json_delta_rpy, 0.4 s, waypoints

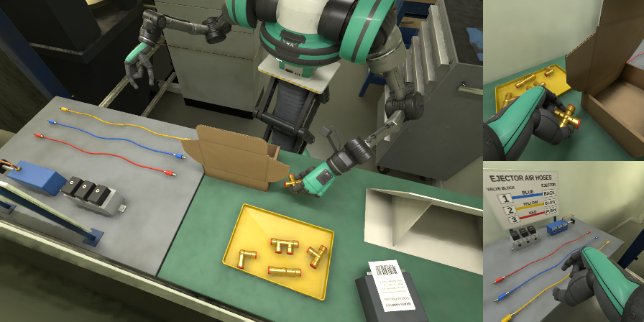R 419 -422 198, 37 44 -82, 77 -64 0, 25, tips 15 19 125, 15 74 126, 6 43 74, -10 41 66, -21 39 59. L 422 221 73, -3 -53 -85, -100 5 0, 18, tips 15 -23 124, 15 -68 125, 7 -45 63, -10 -41 57, -22 -41 51. Base. Camera 817 303 783, -44 -33 -84, -55 83 -3

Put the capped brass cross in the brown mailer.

{"right": {"position": {"x": 0.1, "y": 0.0, "z": 0.2}, "grip": 0.25, "thumb": {"thumb_x": 0.1, "thumb_y": 0.1, "thumb_z": 0.0}, "index": {"index_x": -0.1, "index_y": -0.3, "index_z": 0.0}, "middle": {"middle_x": -0.1, "middle_y": 0.5, "middle_z": -0.5}, "ring": {"ring_x": 0.0, "ring_y": 0.0, "ring_z": -0.6}, "little": {"little_x": -0.6, "little_y": 0.8, "little_z": -0.6}}, "left": {"position": {"x": -36.3, "y": -1.8, "z": 17.5}, "rotation": {"roll": 2.8, "pitch": 0.1, "yaw": -4.3}, "grip": 0.03, "thumb": {"thumb_x": 4.0, "thumb_y": -30.6, "thumb_z": -10.9}, "index": {"index_x": 5.5, "index_y": 30.0, "index_z": -11.9}, "middle": {"middle_x": 0.0, "middle_y": -0.2, "middle_z": -0.8}, "ring": {"ring_x": -0.8, "ring_y": -0.7, "ring_z": -0.5}, "little": {"little_x": 0.1, "little_y": -0.6, "little_z": -0.3}}, "base": {"forward": 0.0, "left": -0.1, "turn_left": 0.0}}
